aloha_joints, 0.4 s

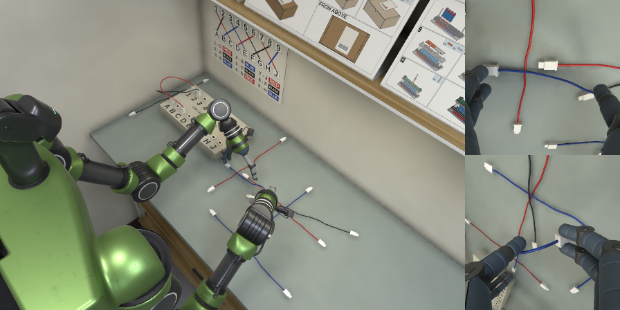R joints -7 1 126 25 -61 159, 573 -95 105, 44 25 -87, -75 -43 -50, 38, tips 0 -28 145, 12 27 146, -12 27 147. L joints 0 31 84 50 -103 111, 643 118 53, 1 -14 -99, 8 -99 14, 122, tips 0 70 145, 12 -69 147, -12 -68 147. Torso joints 519. Base. Camera 4 -576 1218, 43 49 -76, 75 -66 0
[-0.003, 0.539, 1.458, 0.865, -1.791, 1.940, 0.96, 0.000, 0.070, 0.145, 0.012, -0.069, 0.147, -0.012, -0.068, 0.147, -0.116, 0.023, 2.196, 0.439, -1.064, 2.770, 0.30, 0.000, -0.028, 0.145, 0.012, 0.027, 0.146, -0.012, 0.027, 0.147, 0.519, 0.000, 0.000, 0.000]

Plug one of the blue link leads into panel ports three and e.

[-0.014, 0.537, 1.426, 0.859, -1.768, 1.916, 0.97, 0.000, 0.071, 0.146, 0.012, -0.069, 0.146, -0.012, -0.069, 0.146, -0.116, 0.023, 2.195, 0.439, -1.064, 2.770, 0.30, 0.000, -0.028, 0.146, 0.012, 0.027, 0.147, -0.012, 0.026, 0.147, 0.519, 0.000, 0.000, 0.000]
